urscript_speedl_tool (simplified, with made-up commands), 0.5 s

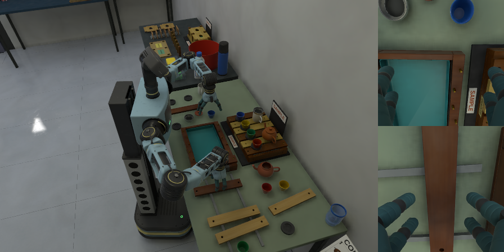R 99 1171 783, 0 100 0, -20 0 98, 62, tips 19 -39 130, 19 39 131, -19 39 131, -19 -39 131. L 80 1067 1242, 0 100 0, 97 0 23, 112, tips 18 66 131, 19 -66 131, -19 -66 131, -19 66 131. Base. Camera 2072, -3 70 72, 100 4 0

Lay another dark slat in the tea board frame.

right: speedl(in_tool([-0.001, 0.000, 0.064, 0.00, 0.00, 0.00]), a=5)
right: rq_move(119)
right: set_thumb([0.000, -0.006, 0.000])
right: set_index([0.000, 0.009, 0.000])
right: set_middle([0.000, 0.009, 0.000])
right: set_ring([0.000, -0.011, 0.000])
left: speedl(in_tool([0.000, 0.000, 0.000, 0.00, 0.00, 0.00]), a=5)
left: rq_move(0)
left: set_thumb([0.000, 0.000, 0.000])
left: set_index([0.000, 0.000, 0.000])
left: set_middle([0.000, 0.000, 0.000])
left: set_ring([0.000, 0.000, 0.000])
set_base([0.000, 0.000, 0.000])
